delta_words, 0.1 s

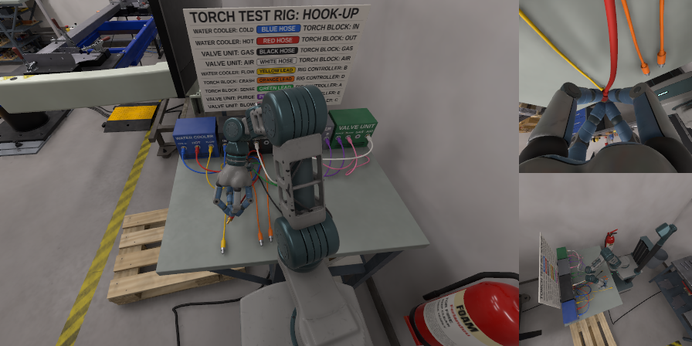R -89 607 368, -11 82 -56, 31 -50 -81, 9, tips 0 -19 155, 19 0 156, 0 9 151, -9 0 151. Base. Head -6 49. Camera 687, 0 75 66, 100 0 0

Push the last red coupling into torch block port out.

R up 19 away 25 tipaway 7 cw 15 tipright 9 close 9t500523487i466500476m500478484r521500484 E500500
